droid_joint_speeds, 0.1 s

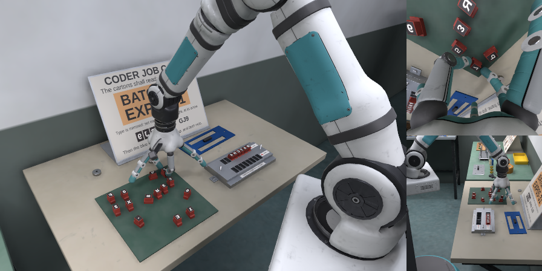R joints 18 35 108 0 37 24, 542 -157 28, 0 0 -100, 75 -67 0, 92, tips 0 -22 146, 112 -36 129, 13 18 149, -69 95 129, -112 -36 129. Torso joints 701. Camera 174 427 604, 33 -77 -55, -90 -43 6

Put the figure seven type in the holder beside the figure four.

[0.00, 0.02, 0.00, 0.00, -0.02, 0.00, 0.42, 0.000, 0.000, 0.000, 0.000, 0.000, 0.000, 0.000, 0.000, 0.000, 0.000, 0.000, 0.000, 0.000, 0.000, 0.000, 0.000]
